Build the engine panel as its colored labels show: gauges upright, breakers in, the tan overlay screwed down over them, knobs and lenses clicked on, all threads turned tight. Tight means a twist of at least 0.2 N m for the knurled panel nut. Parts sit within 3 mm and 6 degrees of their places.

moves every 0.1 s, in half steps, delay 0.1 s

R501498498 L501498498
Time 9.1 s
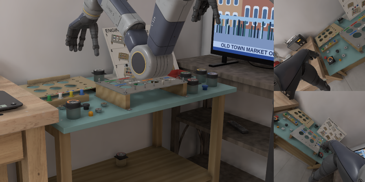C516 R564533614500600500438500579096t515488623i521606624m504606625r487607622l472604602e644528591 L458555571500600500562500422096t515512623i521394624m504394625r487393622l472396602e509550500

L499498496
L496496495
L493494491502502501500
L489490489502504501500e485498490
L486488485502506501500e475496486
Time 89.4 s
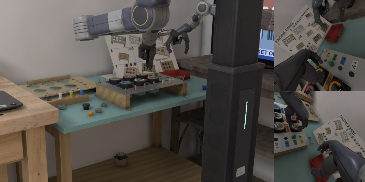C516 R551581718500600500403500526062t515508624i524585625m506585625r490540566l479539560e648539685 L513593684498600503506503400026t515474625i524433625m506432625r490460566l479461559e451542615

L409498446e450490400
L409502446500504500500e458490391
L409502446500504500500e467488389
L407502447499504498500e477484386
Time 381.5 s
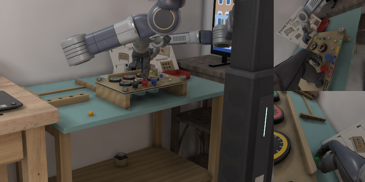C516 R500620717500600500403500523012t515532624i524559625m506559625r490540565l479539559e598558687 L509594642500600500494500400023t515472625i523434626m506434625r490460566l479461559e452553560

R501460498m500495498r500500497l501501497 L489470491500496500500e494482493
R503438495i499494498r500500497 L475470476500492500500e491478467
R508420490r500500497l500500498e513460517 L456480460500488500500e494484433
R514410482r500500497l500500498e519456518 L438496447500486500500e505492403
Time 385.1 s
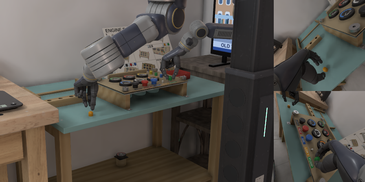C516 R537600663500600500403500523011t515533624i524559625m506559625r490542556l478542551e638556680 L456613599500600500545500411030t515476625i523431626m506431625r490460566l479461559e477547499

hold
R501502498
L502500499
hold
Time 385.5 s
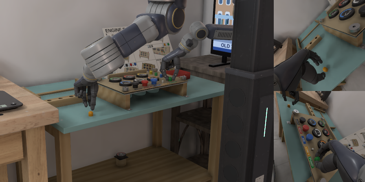C516 R537601663500600500403500523011t515533624i524559625m506559625r490542556l478542551e638557679 L456613599500600500545500411030t515476625i523430626m506431625r490460566l479461559e477547499

Rt501506499i499497499m500497499
Rt500501500i500499500m500499500
Rt500499500i500501500m500501500
Rt500498500i500503500m500503500
Rt500497500i500504500m500504500
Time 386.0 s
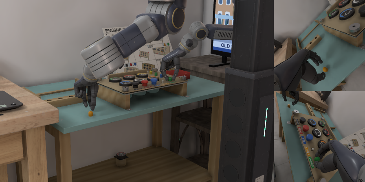C516 R537601663500600500403500523013t515532624i524559625m506559625r490542556l478542551e638557679 L456613599500600500545500411030t515476625i523430626m506431625r490460566l479461559e477547499

Rt500495500i500506500m500506500r500500501l500500501
R502498499t500497500i500505500m500505500r500500503
Rt500498500r500499503l501498505
Rr500498507l500499503
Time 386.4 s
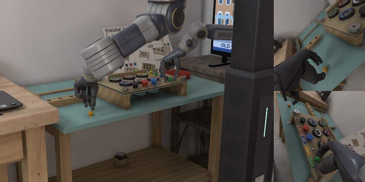C516 R537601663500600500403500523021t515528624i524564625m506565625r490542557l478542552e638557679 L456613599500600500545500411030t515476625i523430626m506431625r490460566l479461559e477547499

Rr500499505
R502498499l501498503
R502490499r500500502l501498503
R504484499r500500502l501499503
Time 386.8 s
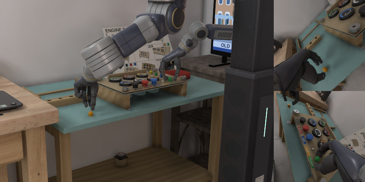C516 R537601663500600500403500523024t515527624i524566625m506567625r490541564l478540556e638557679 L456613599500600500545500411030t515476625i523430626m506431625r490460566l479461559e477547499

R504480499r500500502
R502482499l500500501
Rl500500501
hold
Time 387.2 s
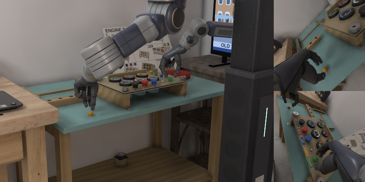C516 R538597663500600500403500523024t515527624i524566625m506567625r490541566l479539559e638555680 L456613599500600500545500411030t515476625i523430626m506431625r490460566l479461559e477547499

Rt500502500i500498500m500498500
Rt500505500i500495500m500495500
hold
R501498498t500505500i500495500m500495500
Rt500505500i500495500m500495500
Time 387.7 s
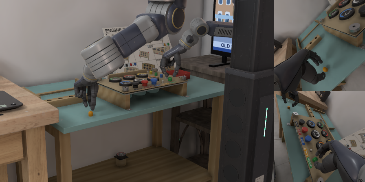C516 R538597663500600500403500523017t515531624i524563625m506563625r490541566l479539559e638555680 L456613599500600500545500411030t515476625i523430626m506431625r490460566l479461559e477547499

Ri500495500m500495500
Rt500501500i500499500m500499500
Rt501509497i499495498m500496498r500500499l500500499
Rt500501500i500499500m500499500r500499500l500501500
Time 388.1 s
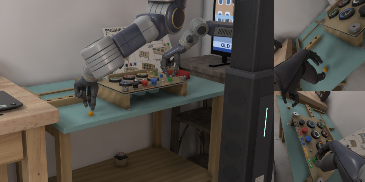C516 R537597663500600500403500523007t515535624i524558625m506558625r490541566l479539559e638555680 L456613599500600500545500411030t515476625i523430626m506431625r490460566l479461559e477547499

R502504499t501507498i499496499m500496499r500500499l500500499
R502508499t501510497i499495499m500495498r500500497l501501498
R502510499t500498501i500501501m500500501r500500499l501500500
R502512499m500502501r500500501l500500501
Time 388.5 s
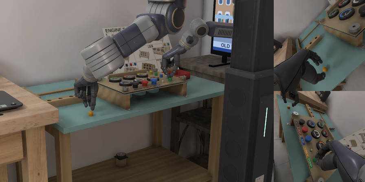C516 R537598663500600500403500523000t516543622i523553624m506553623r490540564l479539558e638555680 L456613599500600500545500411030t515476625i523430626m506431625r490460566l479461559e477547499

R504516499m500504503
R504520499t499495502i500501500m501506504l500500501
R504524499m501507504r500500501
R504528499t499495502m501509505
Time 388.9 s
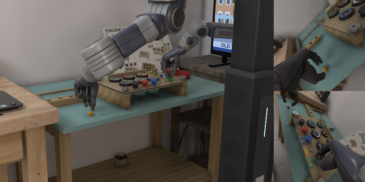C516 R537598663499600501403499523000t515540624i523556626m506551622r490540565l479539559e638556679 L456613599500600500545500411030t515476625i523431626m506431625r490460566l479461559e477547499

R503526497t500495501m501510506
Rm501511507
R503526497t500494501m501512507
Rm501514508
Rt500494502m501516509
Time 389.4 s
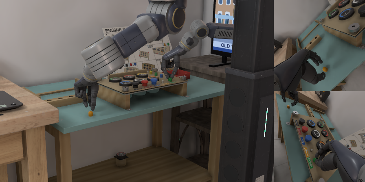C516 R537599663499600501403499523000t515539624i523556626m506550622r490540566l479539559e638556679 L456613599500600500545500411030t515476625i523430626m506431625r490460566l479461559e477547499

R505530496m501517509
R505534496t500494502m501518509
Rm502520510
Rt500493502m502521510
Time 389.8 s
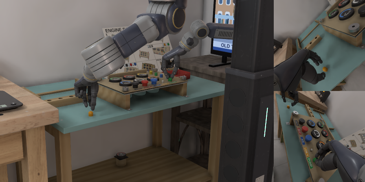C516 R537599663498600501403498523000t515539624i523556626m506550621r490540566l479539559e639557679 L456613599500600500545500411030t515476625i523430626m506431625r490460566l479461559e477547499

Rm502522511
Rm502524511
Rt500492502m502525511
R503538497m502526511
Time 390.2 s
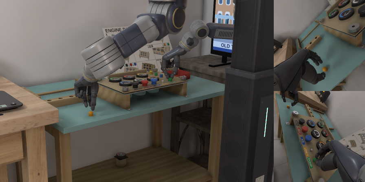C516 R537599663498600502403498523000t515539624i523556626m506551622r490540566l479539559e639557679 L456613599500600500545500411030t515476625i523430626m506431625r490460566l479461559e477547499

R503542497m502527511
R505544496
Rm502528511
Rt500491503m502529511
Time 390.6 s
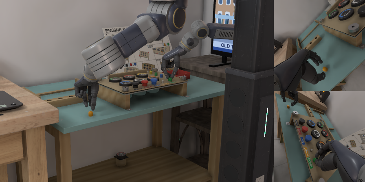C516 R537599663498600502403498523000t515539624i523556626m506550622r490540566l479539559e639557679 L456613599500600500545500411030t515476625i523430626m506431625r490460566l479461559e477547499

Rm502530511
Rt501491503
R504544499m502531511
Rt501489503
R504544501m502531511
Rt501488502m502532511
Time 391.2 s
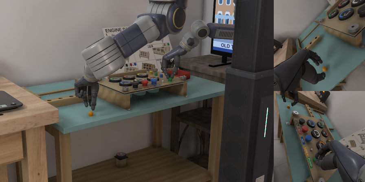C516 R537599663498600502403498523000t515540624i523557626m506552622r490540566l479539559e639557679 L456613599500600500545500411030t515476625i523431626m506431625r490460566l479461559e477547499

hold
Rt501487502m503532511
Rm503533511
Rm502531511
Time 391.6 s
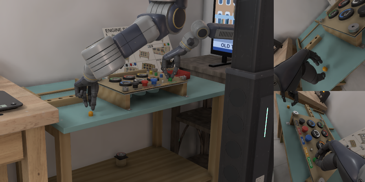C516 R537599663498600502403497523000t515539624i523557626m506551622r490540566l479539559e639557679 L456613599500600500545500411030t515476625i523430626m506431625r490460566l479461559e477547499

Rt501499500i500497499m501511506r500500499
R504536499t501504499i500496499m500505504r500500497l500500498
R504524499t501504499m500504503
R501512498t501504499i499497499r500500497l500500497
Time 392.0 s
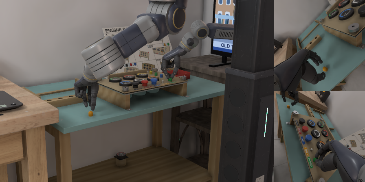C516 R537599663499600501403498523000t515540623i524555625m506551621r490540564l479539558e639557679 L456613599500600500545500411030t515476625i523431626m506431625r490460566l479461559e477547499

R501500498m500503503
R501494498t501501500i499500499m500505503
R501490498t500493501i500506500m501509503r500500501l501500501
R501490498t500486502i501512501m501512502r500500502l500500502
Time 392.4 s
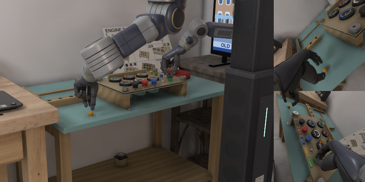C516 R537598663500600500403500523000t515542623i523554624m506555624r490540562l479539556e638556680 L456613599500600500545500411030t515476625i523430626m506431625r490460566l479461559e477547499

Rt500486502i501512501m500511501l500500503
Rt500491501r500500502
Rr500500502
hold
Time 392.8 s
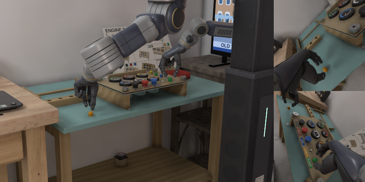C516 R537597663500600500403500523024t515528625i524566625m506567625r490540564l479539559e638556680 L456613599500600500545500411030t515476625i523430626m506431625r490460566l479461559e477547499

hold
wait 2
R502506499
R502514499e502500499
R502516499
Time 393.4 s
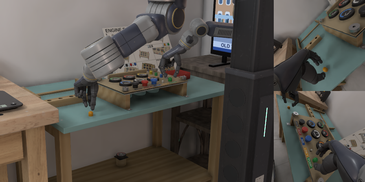C516 R537598663500600500403500523026t515526625i524567625m506568625r490540566l479539559e638556680 L456613599500600500545500411030t515476625i523431626m506431625r490460566l479461559e477547499

R502514499t500506500i500495500m500496500
R501510498
R502506499t500506500i500494500m500495500
Rt500505500i500494500m500495500
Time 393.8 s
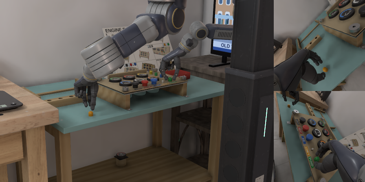C516 R537601663500600500403500523018t515531625i524563626m506564625r490540566l479539559e638556679 L456613599500600500545500411030t515476625i523431626m506431625r490460566l479461559e477547499

Rt500505500i500494500m500495500
Rt499500500i500499500m500495500
Rm500495500
Rt500506499i499496499m500499500
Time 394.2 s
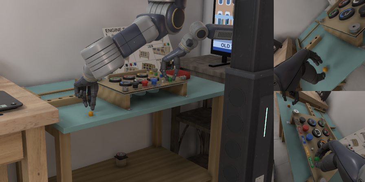C516 R537601663500600500403500523013t515532625i524560626m506559626r490540566l479539559e639557679 L456613599500600500545500411030t515476625i523430626m506431625r490460566l479461559e477547499

Rt501512497i499493498m500499498r500500498l500500499
Rr500500497l501500497
Rm500497498
Rt502509497r500500497
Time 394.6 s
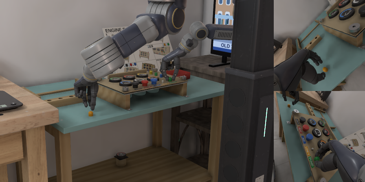C516 R537601663500600500403500523011t514534625i525559626m506560625r490540564l479539557e638557679 L456613599500600500545500411030t515476625i523430626m506431625r490460566l479461559e477547499

R502496499r500500497l500500498
hold
Rt502510497r500500497l500500498
Ri498494498l500501498
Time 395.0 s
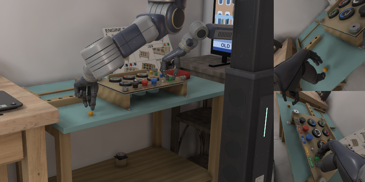C516 R537600663500600500403500523010t515534625i525559626m506560625r490540561l479539555e639556679 L456613599500600500545500411030t515476625i523430626m506431625r490460566l479461559e477547499

Rr500501498l501501498
Rr500501498l500501498
Rm500496499l500501498
Rt503511497i499493498r499501498
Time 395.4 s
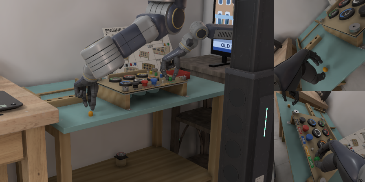C516 R537600663500600500403500523010t515534625i524559626m506560625r491541558l479541553e639556679 L456613599500600500545500411030t515476625i523431626m506431625r490460566l479461559e477547499

Rl500501499
Rr499501499
R501496498m500496498r500502499
R501490498
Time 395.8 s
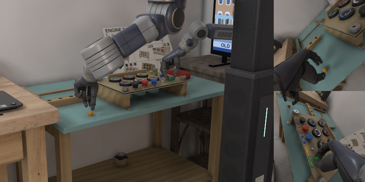C516 R537600663500600500403500523010t515534625i525559626m506559625r490542556l478542551e639556679 L456613599500600500545500411030t515476625i523431626m506431625r490460566l479461559e477547499

R501484498t502512497i498492498
R500482500
R502482499
R502484499
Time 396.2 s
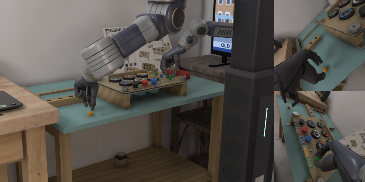C516 R537598663500600500403500523010t515534625i524559626m506559625r490543556l478542551e638555680 L456613599500600500545500411030t515476625i523430626m506431625r490460566l479461559e477547499

R501486498
R502490499
hold
hold
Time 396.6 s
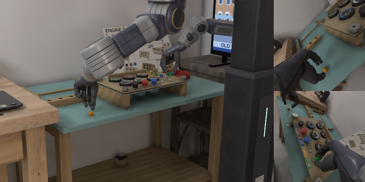C516 R537595663500600500403500523010t515534625i524559626m506559625r490543556l478542551e637554681 L456613599500600500545500411030t515476625i523430626m506431625r490460566l479461559e477547499

hold
R501502498
R501506498498500501500
R502508499497500503500
R502510501497500503500
